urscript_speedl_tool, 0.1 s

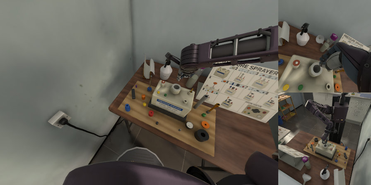R 209 350 358, -10 99 10, 73 0 68, 4, tips 12 29 105, 19 44 106, 5 49 105, -9 36 47, -19 35 43. Base. Camera 607, 0 80 60, 100 0 0

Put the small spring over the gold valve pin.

speedl(in_tool([-0.197, 0.080, -0.015, -0.01, -0.01, -0.22]), a=5)
rq_move(255)
set_thumb([0.000, 0.000, 0.000])
set_index([0.000, 0.000, 0.000])
set_middle([0.000, 0.000, 0.000])
set_ring([0.000, 0.000, 0.000])
set_little([0.000, 0.000, 0.000])
set_base([0.000, 0.000, 0.00])
